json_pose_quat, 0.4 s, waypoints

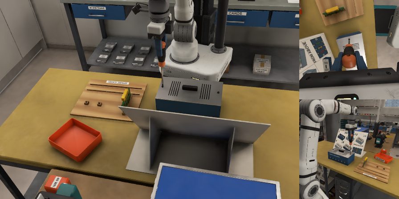R 519 111 1147, 1 1 -100, -99 -11 -1, 31. Camera 1295 542 1712, -62 -40 -67, -49 87 -7
{"arm": {"position": [0.519, 0.111, 1.147], "rotation": [0.007, -0.745, 0.667, -0.002], "gripper": 0.031}}

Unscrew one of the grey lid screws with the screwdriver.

{"arm": {"position": [0.517, 0.108, 1.144], "rotation": [0.004, -0.973, 0.230, -0.003], "gripper": 0.000}}
